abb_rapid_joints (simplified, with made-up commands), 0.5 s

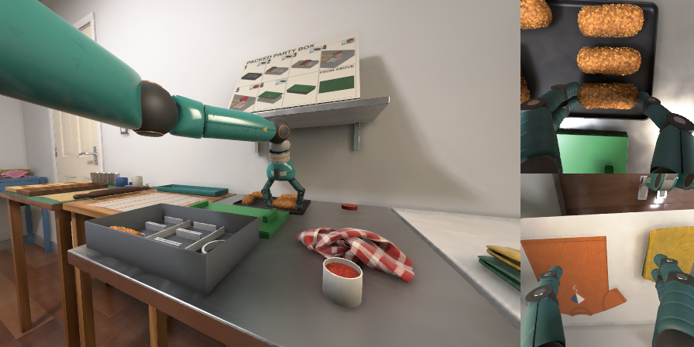R joints -57 104 106 96 -72 109 107, 379 -493 236, 0 0 -100, 0 100 0, 126, tips 0 -75 146, 12 74 147, -12 74 147. L joints 105 49 -70 64 -105 74 -51, 724 193 25, 34 1 -94, -1 -100 -1, 81, tips 0 51 146, 12 -46 146, -12 -47 147. Torso joints 372. Base. Head 24 4. Camera 177 37 161, 91 40 -7, 40 -92 0
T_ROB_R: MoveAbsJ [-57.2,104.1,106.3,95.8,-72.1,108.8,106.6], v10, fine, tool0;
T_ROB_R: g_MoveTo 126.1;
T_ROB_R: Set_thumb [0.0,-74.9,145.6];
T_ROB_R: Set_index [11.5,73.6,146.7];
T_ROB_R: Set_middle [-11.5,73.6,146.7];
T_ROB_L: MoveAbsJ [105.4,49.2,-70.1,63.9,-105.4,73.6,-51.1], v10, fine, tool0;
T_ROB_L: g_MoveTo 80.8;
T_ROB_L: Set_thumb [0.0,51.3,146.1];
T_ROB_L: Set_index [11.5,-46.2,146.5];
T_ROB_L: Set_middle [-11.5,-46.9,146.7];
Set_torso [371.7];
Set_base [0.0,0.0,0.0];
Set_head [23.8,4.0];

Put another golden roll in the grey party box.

T_ROB_R: MoveAbsJ [-57.2,104.0,106.3,95.8,-72.1,108.8,106.6], v10, fine, tool0;
T_ROB_L: MoveAbsJ [105.9,50.9,-69.8,67.1,-105.1,75.0,-49.7], v30, fine, tool0;
T_ROB_L: g_MoveTo 60.4;
T_ROB_L: Set_thumb [0.0,43.3,145.9];
T_ROB_L: Set_index [11.5,-39.8,146.5];
T_ROB_L: Set_middle [-11.5,-39.6,146.7];
Set_base [0.1,0.1,0.0];
